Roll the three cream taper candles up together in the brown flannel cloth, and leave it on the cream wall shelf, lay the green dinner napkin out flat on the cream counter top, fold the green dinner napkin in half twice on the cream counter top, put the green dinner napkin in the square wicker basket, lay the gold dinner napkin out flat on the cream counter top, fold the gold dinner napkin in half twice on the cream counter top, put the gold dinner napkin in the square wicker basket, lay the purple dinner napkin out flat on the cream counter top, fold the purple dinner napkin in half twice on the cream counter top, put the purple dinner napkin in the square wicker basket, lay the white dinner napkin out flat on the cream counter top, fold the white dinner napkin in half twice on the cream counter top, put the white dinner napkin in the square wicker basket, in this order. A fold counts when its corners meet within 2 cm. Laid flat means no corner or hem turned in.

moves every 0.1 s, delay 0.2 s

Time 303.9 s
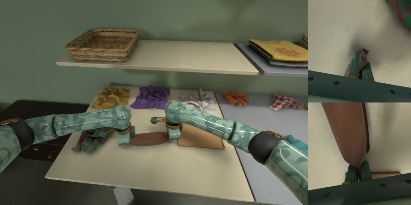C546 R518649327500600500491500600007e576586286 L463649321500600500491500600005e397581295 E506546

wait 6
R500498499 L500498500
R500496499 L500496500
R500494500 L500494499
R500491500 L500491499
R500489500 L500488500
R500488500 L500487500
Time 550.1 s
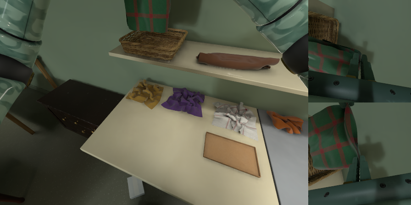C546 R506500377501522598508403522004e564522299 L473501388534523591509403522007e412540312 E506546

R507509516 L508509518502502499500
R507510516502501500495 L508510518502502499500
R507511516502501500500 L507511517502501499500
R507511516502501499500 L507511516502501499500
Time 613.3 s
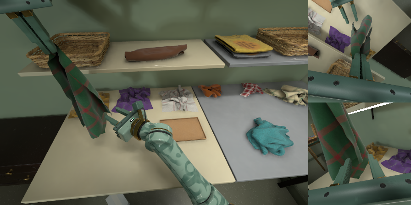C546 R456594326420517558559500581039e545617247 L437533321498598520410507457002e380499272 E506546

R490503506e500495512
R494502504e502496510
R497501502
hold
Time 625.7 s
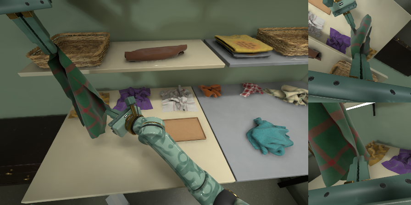C546 R452596330420523556557499582002e544613256 L437533321498598520407506464002e380500273 E506546

R513494500497497491500 L499505502500512503500
R514494500497497491500 L499505502500513503500
R515494501497497491500 L498505502500514503500
R516493501497497490500 L498505503500514503500
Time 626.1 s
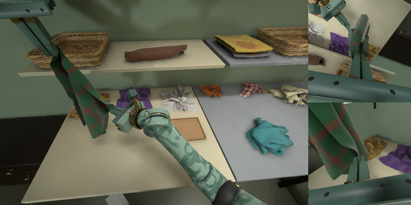C546 R456594330422535551554496584002e547611261 L436535322498598521402502480002e379502274 E506546

R517493500496496490500 L498506503500514503500
R518493500496496490500 L498507503500514503500
R519492500496497490500 L498507503500515503500
R519491500496497489500 L498507503500515503500
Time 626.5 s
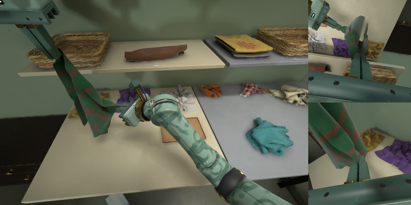C546 R463591330425548546549494587002e552606269 L435538323498598521400498501002e378505276 E506546

R519491500496496489500 L498507503500515504500
R519492501496496490500 L499507503501515504500
R518492501496496490500e508482518 L500507503501514503500
R517492500496497490500e507481517 L499507503500514503500
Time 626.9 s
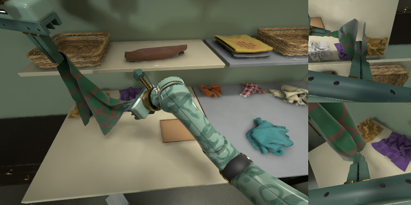C546 R472588330431561539543492590002e556599278 L434541325498598521403493523002e377509278 E506546

R516492500496497490500e508479517 L499507503500514503500
R516492500497497490500 L499507503500514503500
R516492500498497490500 L500507503500514503500
R516491500499498490500 L501507504500515503500
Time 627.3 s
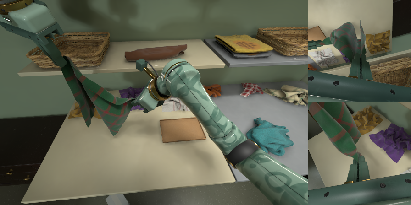C546 R479584330439573532538491592002e560591285 L434544326498597522411488544002e376512279 E506546

R516490500500498490500 L502507504501515504500
R516490500500498489500 L502508504501516504500
R517489500500498489500 L503509505501516503500
R518488501500498489500 L502510506500516503500
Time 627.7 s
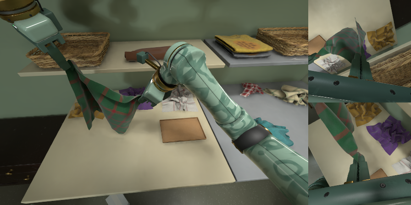C546 R486580330450582529533488593002e565581291 L434548328499597523423484562002e376515281 E506546

R518487501500498489500 L503510505501517504500
R518487500500498489500 L504510505501517504500
R518487500500498489500e507473507 L504510505501517504500
R517487500500498489500 L504510506501517503500
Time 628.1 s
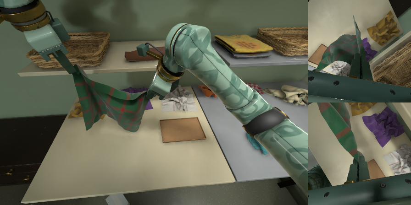C546 R494575330463589527528483594002e569568296 L435552331499597524442480579002e376519283 E506546

R517488500500498489500 L505510505501517503500
R516488500500498489500 L504509505500516504500
R515488500500498490500 L504509505500515504500
R515489500500498491500 L504508505501515503500
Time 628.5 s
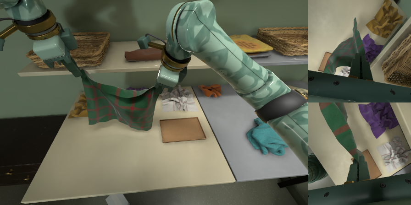C546 R501570330477594526522479595002e573556299 L437557333501597525465477591002e376523286 E506546

R513490500500498491500 L504507504501515502500
R511491500500498491500 L503507503501514503500
R510492500500499492500 L503506502501512503500
R508493500500499492500 L503504502500511502500
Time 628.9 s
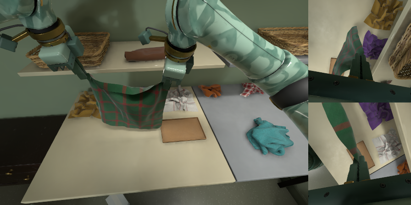C546 R507565330490596526516476596002e575545299 L439560335502597525488475596002e377527288 E506546

R506495499500499493500 L502502501500510502500
R504497499500499494500e499485499 L501501501501509502500
Re500490499 L500501500
hold
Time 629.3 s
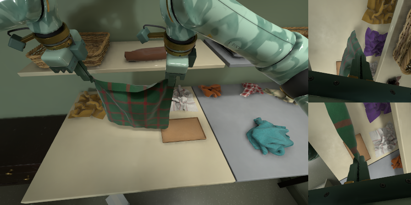C546 R511562331500597525512475596002e575537299 L440562336503597525506474597002e378529289 E506546

L500499499500500500500
hold
hold
hold
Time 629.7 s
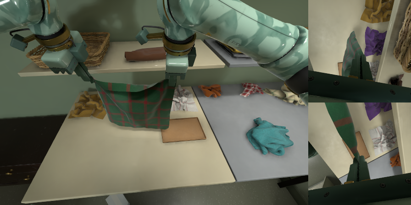C546 R511562331503597525511474596002e575535299 L440563337503597526510474596002e378529289 E506546

B500500507
B500500523
B500500539
R499499499 B500500549
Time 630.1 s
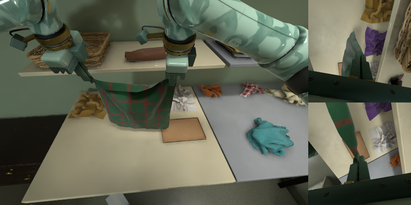C546 R511562331503597525511475596002e574535299 L440563337503597526510474596002e378529289 E506546

L499500499 B500500548
B500500536
B500500518
hold
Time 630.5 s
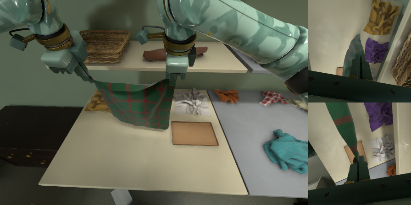C546 R511562331503597525511475596002e575535299 L440563337503597526510474596002e378529289 E506546

hold
hold
hold
hold
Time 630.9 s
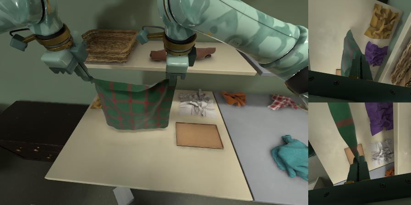C546 R511562331503597525511475596002e575535299 L440563337503597526510474596002e378529289 E506546

hold
hold
hold
hold
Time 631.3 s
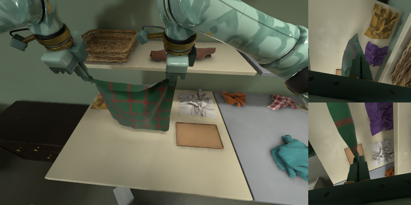C546 R511562331503597525511474596002e575535299 L440563337503597526510474596002e378529289 E506546

hold
hold
hold
hold
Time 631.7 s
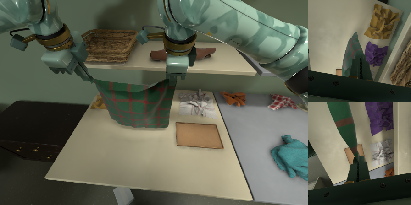C546 R511562331503597525511475596002e575535299 L440563337503597526510474596002e378529289 E506546

hold
hold
hold
hold
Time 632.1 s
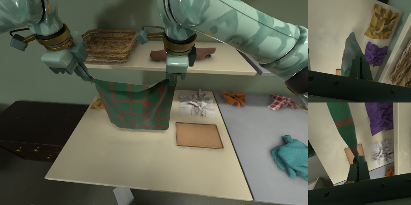C546 R511562331503597525511475596002e575535299 L440563337503597526510474596002e378529289 E506546

hold
hold
hold
hold
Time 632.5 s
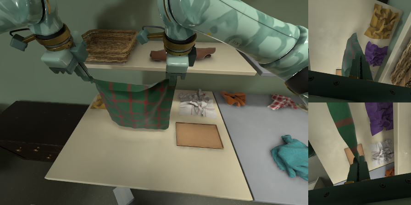C546 R511562331503597525511475596002e575535299 L440563337503597526510474596002e378529289 E506546

hold
hold
hold
hold
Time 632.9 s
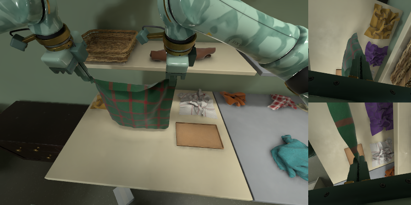C546 R511562331503597525511475596002e575535299 L440563337503597526510474596002e378529289 E506546

hold
hold
hold
hold
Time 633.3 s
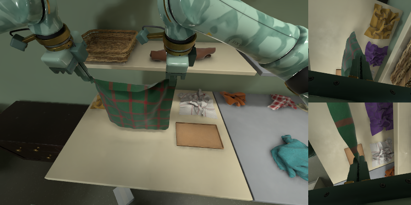C546 R511562331503597525511475596002e575535299 L440563337503597526510474596002e378529289 E506546

hold
hold
hold
hold
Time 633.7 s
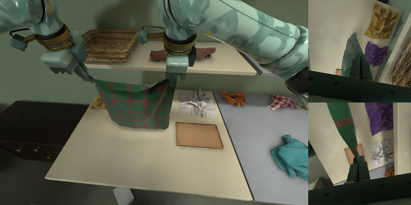C546 R511562331503597525511475596002e575535299 L440563337503597526510474596002e378529289 E506546

R501500502504500500500 L500500502504500500500
R501500506508500499500 L499500506507500499500
R502501509510500499500 L498501509510500499500
R502502512511499499500 L497502513512500499500
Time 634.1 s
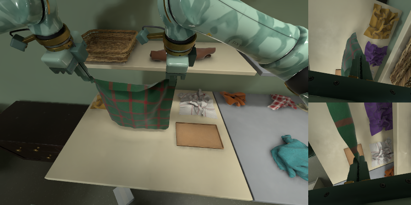C546 R512562331503596528511472595002e575535299 L440563337503596528510472595002e377530289 E506546

R503502516513499499500 L497503516513500499500
R504503518514500499500 L497503517514500498500
R504504518515500499500 L497503518514500498500
R503504518515499499500e503517499 L497503518514499499500
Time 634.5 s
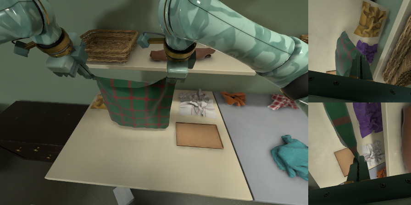C546 R513563336504590543510457590002e576540299 L439564343504590543510456590002e375534287 E506546

R503504517514499499500 L498504517514499499500
R503504515514500499500 L500504516514500498500
R501506514513500499500 L501506515513500498500
R501507514512500499500 L501507514512500499500
